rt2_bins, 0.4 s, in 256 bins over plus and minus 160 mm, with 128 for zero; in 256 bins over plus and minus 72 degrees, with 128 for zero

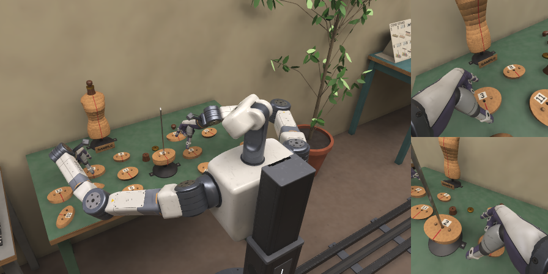R 554 8 909, 2 42 -91, 100 3 3, 62, tips 15 -6 125, 15 99 126, 6 43 74, -10 40 66, -22 39 59. L 689 418 837, -5 -42 -91, -99 17 -2, 63, tips 15 7 124, 15 -99 126, 6 -43 74, -10 -40 66, -22 -39 60. Base. Camera -626 592 1889, 69 -42 -59, -51 -86 1

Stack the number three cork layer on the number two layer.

0 128 128 128 128 128 128 91 128 128 128 128 128 128 128 128 128 128 128 128 128 128 128 128 128 104 128 128 128 86 128 128 128 128 128 128 128 128 128 128 128 128 128 128 128 128 128 128
